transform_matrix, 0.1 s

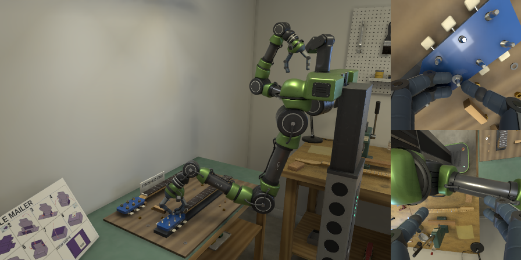R 222 -273 1547, -17 4 -98, 99 0 -17, 90, tips 0 -54 146, 12 53 147, -12 53 147. L 522 445 910, 4 4 -100, 70 72 6, 12, tips 0 16 130, 12 -14 131, -12 -12 130. Base. Camera -280 1441 1672, 54 -79 -27, -82 -57 1
right matrix: 0.004 0.985 -0.171 0.222 0.999 0.003 0.043 -0.273 0.042 -0.171 -0.984 1.547; gripper: 0.090; thumb: 0.000 -0.054 0.146; index: 0.012 0.053 0.147; middle: -0.012 0.053 0.147
left matrix: -0.718 0.695 0.044 0.522 0.696 0.716 0.041 0.445 -0.003 0.060 -0.998 0.910; gripper: 0.012; thumb: 0.000 0.016 0.130; index: 0.012 -0.014 0.131; middle: -0.012 -0.012 0.130
base: 0.000 0.000 0.000

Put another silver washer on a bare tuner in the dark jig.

right matrix: 0.004 0.985 -0.172 0.222 0.999 0.003 0.044 -0.273 0.044 -0.172 -0.984 1.547
left matrix: -0.718 0.695 0.045 0.522 0.696 0.716 0.041 0.445 -0.004 0.061 -0.998 0.924; gripper: 0.013; middle: -0.012 -0.013 0.130
